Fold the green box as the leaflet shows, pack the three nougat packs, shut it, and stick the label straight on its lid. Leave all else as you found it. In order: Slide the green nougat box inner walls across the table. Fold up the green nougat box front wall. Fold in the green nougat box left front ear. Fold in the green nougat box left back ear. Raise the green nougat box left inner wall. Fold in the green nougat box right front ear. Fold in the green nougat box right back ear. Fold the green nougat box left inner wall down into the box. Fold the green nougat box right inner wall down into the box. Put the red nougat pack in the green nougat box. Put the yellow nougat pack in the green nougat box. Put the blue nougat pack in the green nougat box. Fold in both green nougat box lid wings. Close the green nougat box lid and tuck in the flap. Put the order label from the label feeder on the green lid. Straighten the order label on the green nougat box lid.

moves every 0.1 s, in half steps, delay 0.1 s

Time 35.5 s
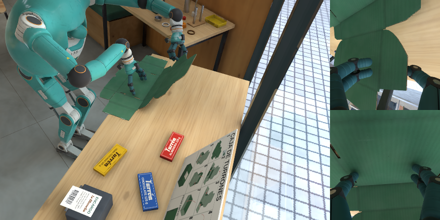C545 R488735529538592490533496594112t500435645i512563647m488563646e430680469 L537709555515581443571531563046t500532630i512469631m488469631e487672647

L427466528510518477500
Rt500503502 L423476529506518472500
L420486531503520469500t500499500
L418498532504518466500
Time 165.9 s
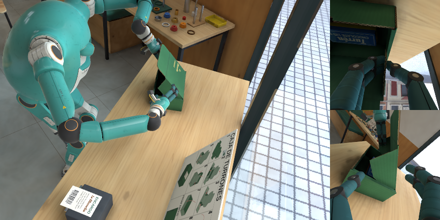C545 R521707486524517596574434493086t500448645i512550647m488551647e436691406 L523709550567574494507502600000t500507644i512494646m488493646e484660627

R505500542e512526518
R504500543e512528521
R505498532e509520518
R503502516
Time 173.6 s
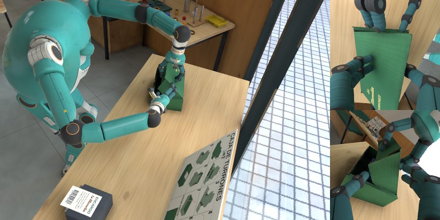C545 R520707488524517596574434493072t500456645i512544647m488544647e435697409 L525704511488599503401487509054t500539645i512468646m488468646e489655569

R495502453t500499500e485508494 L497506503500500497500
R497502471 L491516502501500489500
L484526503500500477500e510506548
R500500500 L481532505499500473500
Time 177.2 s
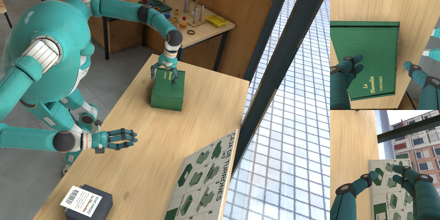C545 R488700404596517520520403486032t500475645i512524646m488524647e359692405 L518710517486599504403486519085t500549645i512447646m488447646e492660579

R466502419482540481500 L526492597496554498500i500504500m500504500e502490583
R466504419482540481500 L529496600497556497500e498496584
R467506424481538482500 L529498600497556497500e494498582
R478504451488524489500 L528498598496556498500
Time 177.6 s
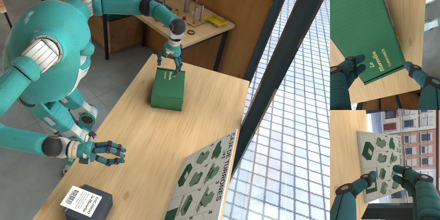C545 R480700386599504490503400497032t500475645i512524646m488524647e350698413 L523708538489599506418488556081t500549645i512451646m488451646e492658596

L527496601496558498500
L527496601497558497500
L529496600496556495500
L528498598497556497500
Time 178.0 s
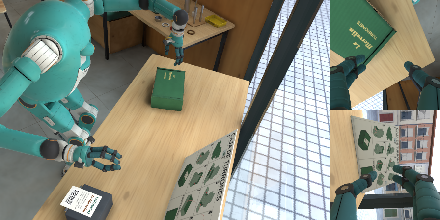C545 R478700382599500483500400500032t500475645i512524646m488524647e349702416 L529707560493600506449491585081t500549645i512451646m488451646e489658613

L527496601497558497500e473492565
L527496601496558498500e470490562
L527496601496556498500e471492554
L528498598496556495500
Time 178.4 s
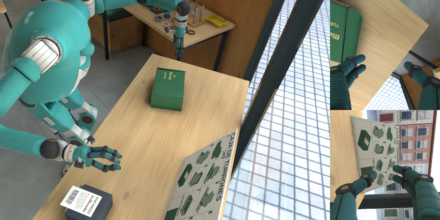C545 R478700382599500483500400500032t500475645i512524646m488524647e349701416 L535706582496600504488495599081t500549645i512451646m488451646e484657627

L526496592496554495500
L515500560499534498500
hold
hold
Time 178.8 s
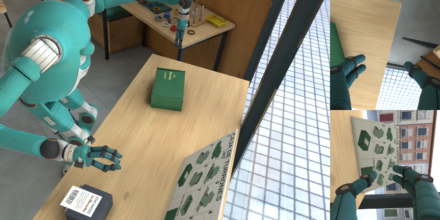C545 R478700382599500483500400500032t500475645i512524646m488524647e349702416 L539706597498600502519499598081t500549645i512452646m488451646e479656636

hold
B500500499
B496500489
B489499472
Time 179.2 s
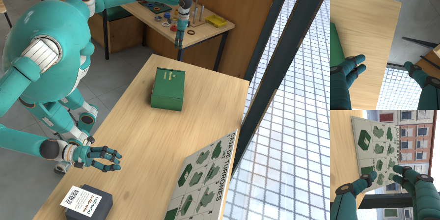C545 R478701382598500482500400500032t500475645i512524646m488524647e349701416 L539706596498600502519498598081t500549645i512452646m488451646e479656636

B483498455
B479498444
B478499442
B481499448
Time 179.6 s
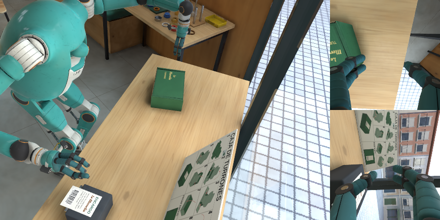C545 R448701370595500469500400500032t500475645i512524646m488524647e329701421 L539706574498600502532498595081t500549645i512452646m488451646e484656624

B487499463
B494499482
hold
hold
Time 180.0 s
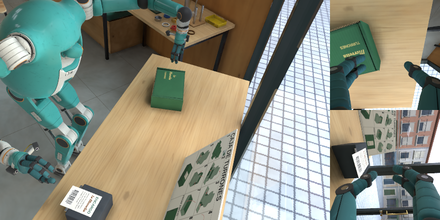C545 R427700366592500460500400500032t500475645i512524646m488524647e310702429 L537706560499600503541498591081t500549645i512452646m488451646e487656612

hold
hold
hold
hold
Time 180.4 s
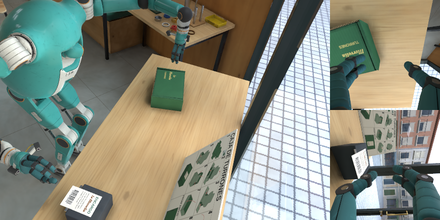C545 R428700366592500461500400500032t500475645i512524646m488524647e311701429 L537706561498600503541498591081t500549645i512452646m488451646e488656613

hold
R500526500t500501500i500499500m500499500
R499552498500502500500t500505499i500497499m500496499
R500564497t500501500i500499500m500498500
R502562499m500501500
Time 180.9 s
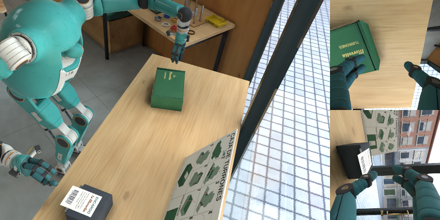C545 R428706365592500460500400500030t500476645i512523646m488523647e313709433 L537706561498600503541498591081t500549645i512452646m488451646e487656613

R505560496500502500500
R509552495
R519534492
R528518487e522506482
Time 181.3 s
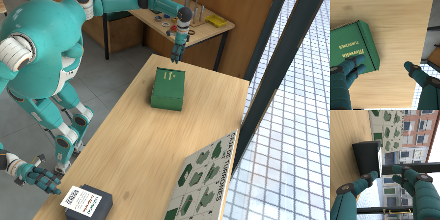C545 R429718365591499459500400501030t500476645i512523646m488523647e322724442 L537706561498600503541498591081t500549645i512452646m488451646e487656613

R532506485
R532502485
R532500485
R528500487
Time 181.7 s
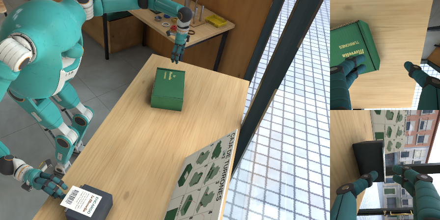C545 R435721362591500459500400501030t500476645i512523646m488524647e327725437 L537706561498600503541498591081t500549645i512452646m488451646e487656613

R518498493
R506500498
hold
hold
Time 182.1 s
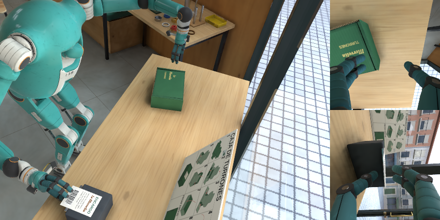C545 R439721360591500459500400500030t500476645i512523646m488524647e330724434 L537706561498600503541498591081t500549645i512452646m488451646e487656613

Rt500504500i500496500m500495500
hold
Rt500504500i500495500m500495500
Rt500504500i500495500m500495500
Rt500504500i500495500m500495500
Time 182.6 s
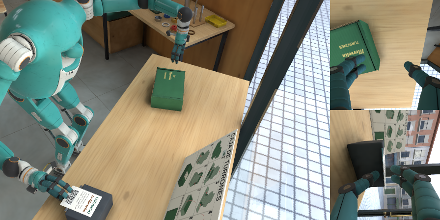C545 R439721360591500459500400500022t500480645i512519646m488519647e330724434 L537706561498600503541498591081t500549645i512452646m488451646e487656613

Rt500504500i500495500m500495500
Rt500504500i500495500m500495500
Rt500504500i500495500m500495500
Rt500504500i500495500m500495500
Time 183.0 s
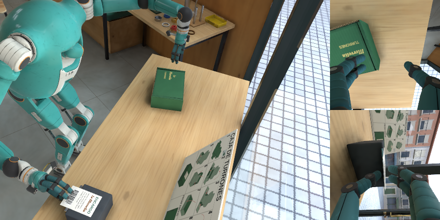C545 R439721360591500459500400500012t500484645i512514646m488514647e330724434 L537706561498600503541498591081t500549645i512452646m488451646e487656613

Rt500504500i500495500m500495500
Rt500504500i500495500m500495500
Rt500504500i500495500m500495500
Rt500504500i500496500m500496500
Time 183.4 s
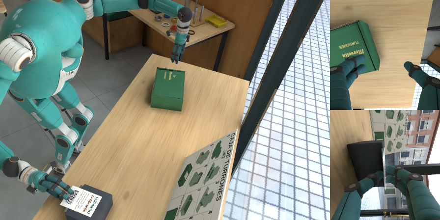C545 R439721360591500459500400500002t500489645i512508647m488508647e330724434 L537706561498600503541498591081t500549645i512452646m488451646e487656613

Rt500504500
Rt500501499i500498499m500498499
hold
hold
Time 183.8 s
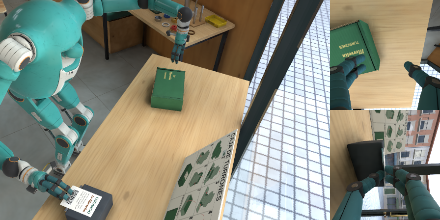C545 R439721360591500459500400500000t500491646i512507647m488507647e330724434 L537706561498600503541498591081t500549645i512452646m488451646e487656613

Rt500502499
hold
hold
R499488498
R499476498
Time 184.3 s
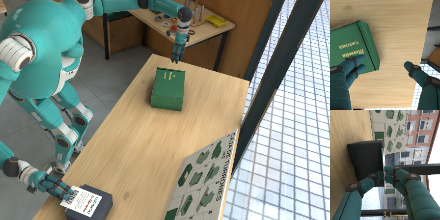C545 R439721360591500459500400500000t500490645i512506647m488506647e330724434 L537706561498600503541498591081t500549645i512452646m488451646e487656613

R499468498
R496462501
R491450505
R485440507i500499500
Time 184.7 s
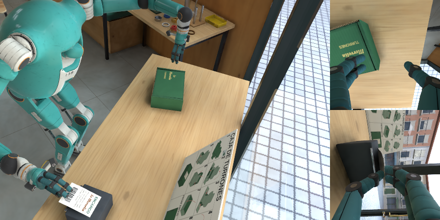C545 R439714360591500459500400500000t500491645i512506647m488506647e325716428 L537706561498600503541498591081t500549645i512452646m488451646e487656613

R482436509e451382452
R482440512e462394466
R489460509e479438483
hold
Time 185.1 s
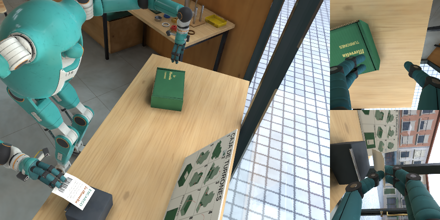C545 R435701362591500459500400500000t500491645i512506647m488506647e315693419 L537706561498600503541498591081t500549645i512452646m488451646e487656613

hold
hold
R537494524499502498500e521444460 L503502495500502500500t500498500i500505500m500505500
R574490548499504498500e555404425 L508506491500504500500t500490500i500512500m500512500
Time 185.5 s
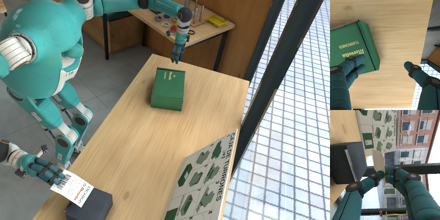C545 R435699362591500459500400500000t500491645i512506647m488506647e314691418 L537706561498600503541498591081t500549645i512452646m488451646e487656613

R596494559498506501500e584406417 L508508491500504500500i500512500m500512500
R603496564501506502500e606438428 L505506496t500491500i500512500m500512500
R598492565501506502500e613454440 Lt500492500i500512500m500512500
R585490558498506501500e601478457 Lt500489500i500511500m500511500
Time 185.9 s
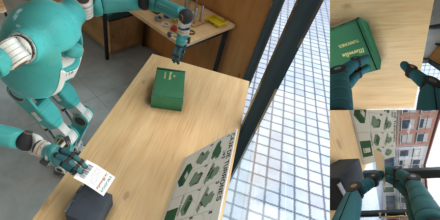C545 R454698374590499456499400500000t500491645i512506647m488506647e331674402 L538707559498600503543498590060t500540645i512463646m488463646e488657611

R574492548498506501500e586508472 Lt500488500i500505500m500505500
R576492549500506500500e574558487 Lt500495500i500504500m500504500
R581492556501504502500e574604502 Li500501500m500501500
R585492570501502502500e586608511 Lt500496499i500505499m500505499
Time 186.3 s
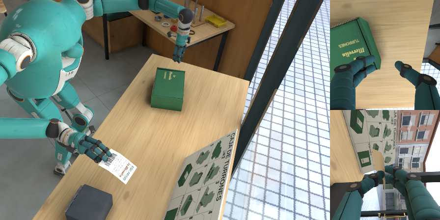C545 R471696385587499451500400501000t500491645i512506647m488506647e350677396 L538707559499600503543498590039t500529646i512472647m488472647e488657611

R581492589e597586515 Lt500498500i500501500m500501500
R574492605500496500500e599570521 Lt500492498i500505499m500505499
R557498616500492500500e588572532 Lt500500501i500499500m500499500
R545500620500490500500e578570540
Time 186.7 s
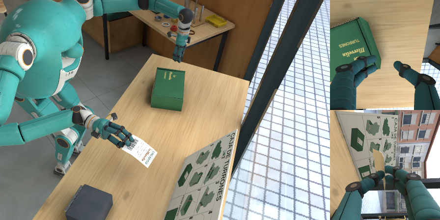C545 R488695403587500451500400501000t500491645i512506647m488506647e370697399 L538707559499600503543498590034t500526645i512475646m488475646e488657611

R540498620500488500500e576558544 Lt500503501i500498501m500498501
R539498622500488500500 Lt500501500
R539500622500488500500
R537502622501488502500
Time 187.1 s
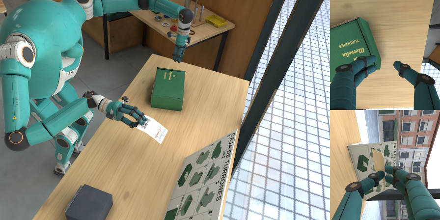C545 R498694429591500458501400501000t500491645i512506647m488506647e387710408 L538707559498600503543498590036t500527646i512474647m488474647e488657611

R532504623502490506500
R529504623502490509500
R528504624502490509500
R526506625503488510500
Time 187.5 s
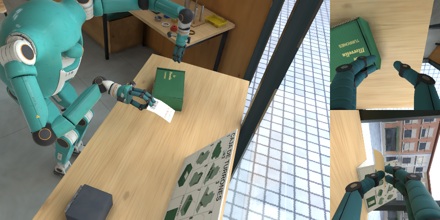C545 R505695456593504465504400500000t500491645i512506647m488506647e405718422 L538707559498600503543498590036t500527646i512474647m488474647e488657611

R526506625503488510500
R526506625502490512500
R526506625502490512500
R526506625503488510500
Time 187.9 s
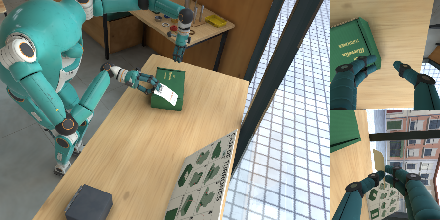C545 R511697483595512472512401499000t500491645i512506647m488506647e421720441 L538707559498600503543498590036t500527646i512474647m488474647e488657611

R524508616503490510500
R521512603502490512500e527500588
R514524578502492512500e506512575
R509534552502494512500e488522561
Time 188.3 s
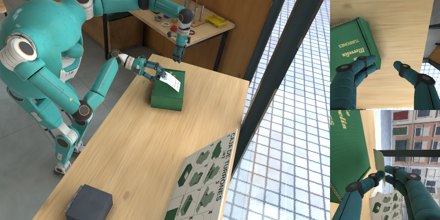C545 R516699509596520479520402499000t500491645i512506647m488506647e430719460 L538707559498600503543498590036t500527646i512474647m488474647e488657611

R502540524502498512500e479524540
R498538507502500512500e481518518
R497522500e490510503
R499508498
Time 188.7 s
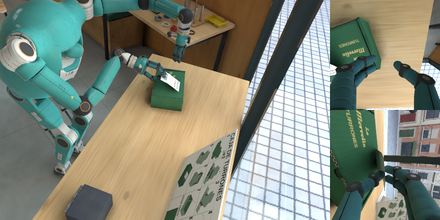C545 R517707516594528481528404498000t500491645i512506647m488506647e427723470 L538707559498600503543498590036t500527646i512474647m488474647e488657611

hold
hold
R500504500501496507500e498502504
R501508502501494514500e494504512
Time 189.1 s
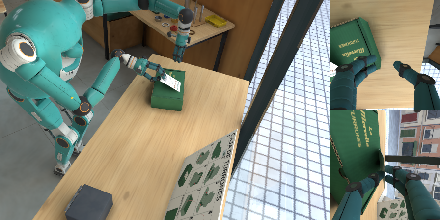C545 R517708516594529481529404498000t500491645i512506647m488506647e426724470 L538707559498600503543498590036t500527646i512474647m488474647e488657611

R504512502501496517500e492506525
R503514500502498519500e490508536
R503516500503500520500e490508539
R503514500502500519500e493504539
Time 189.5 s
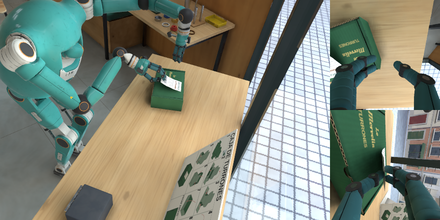C545 R518711516590540485541409498000t500491645i512506647m488506647e425725474 L538707559498600503543498590036t500527646i512474647m488474647e488657611

R500508500499500511500e494502525
hold
R500500500500500500500
hold
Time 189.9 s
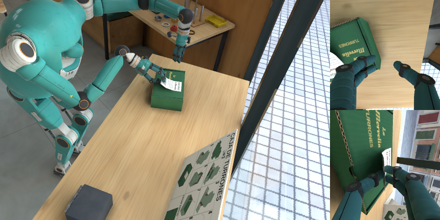C545 R518713516586548485548412498000t500491645i512506647m488506647e424726480 L538707559498600503543498590036t500527646i512474647m488474647e488657611

L499500493
R497500500 L499504457500494500500
R496500501 L500506420500488500500
R496500501 L499508400500486500500
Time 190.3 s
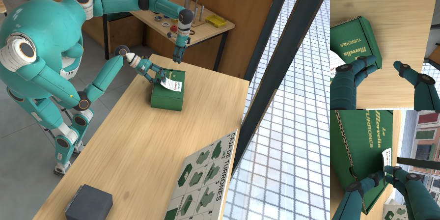C545 R517713516586548485548412497000t500491645i512506647m488506647e424726480 L538707556498600502541498591036t500527646i512474647m488474647e489657608

R494498499 L498508399500486500500
R493498501 L498510402500486500500
R493500501 L496512403500486500500
L489518404500490497500
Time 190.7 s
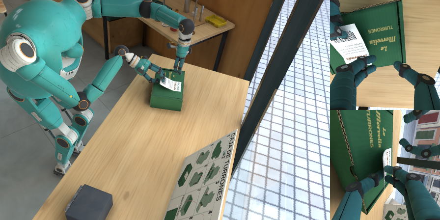C545 R517713516586548485548412497000t500490645i512506647m488506647e423726480 L538709534498600503531498595036t500527646i512474647m488474647e492659589

L483522411e496504428
L486516447499498498500
hold
L500500500
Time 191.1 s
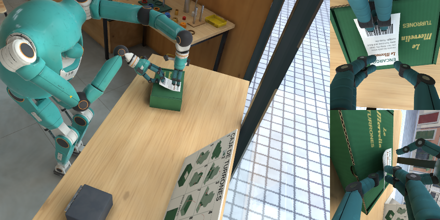C545 R516713516586548485548412497000t500490645i512506647m488506647e423726480 L536713517499600503527497596036t500527646i512474647m488474647e492660575

hold
hold
hold
R498498501
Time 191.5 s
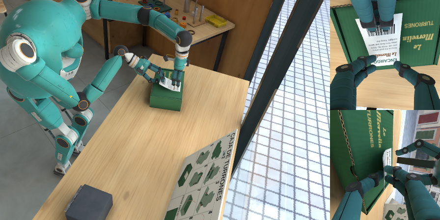C545 R516713516586548485548412497000t500490645i512506647m488506647e423726480 L536713517499600502527498596036t500527646i512474647m488474647e492660575

hold
hold
hold
L500512500
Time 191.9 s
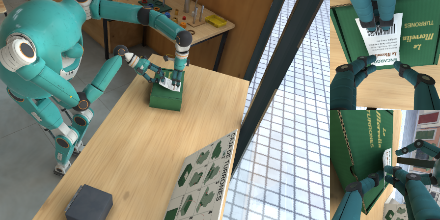C545 R516713516586548485548412497000t500490645i512506647m488506647e423726480 L536713517499600502527498596036t500527646i512474647m488474647e492660575

L497524500500502500500
R498500501 L496526498
L499520498
L499518498
